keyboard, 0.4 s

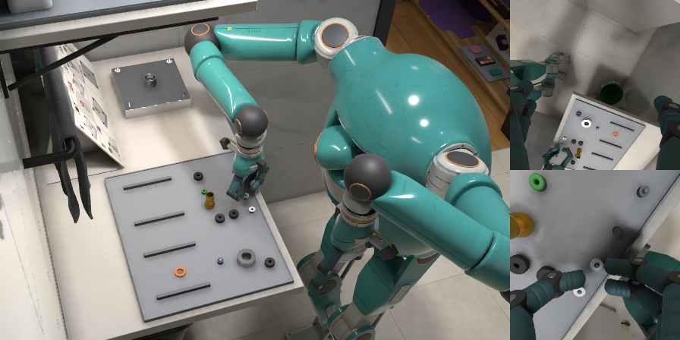R 59 1313 1137, 0 100 1, 61 -1 80, 18, tips 0 -18 130, 12 17 131, -12 17 131. L 222 1030 727, 1 100 0, -76 1 -65, 126, tips 0 75 145, 12 -74 147, -12 -74 147. Base. Camera 1350, 5 74 68, 100 -6 0

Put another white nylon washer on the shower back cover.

R> d1 f20 x1
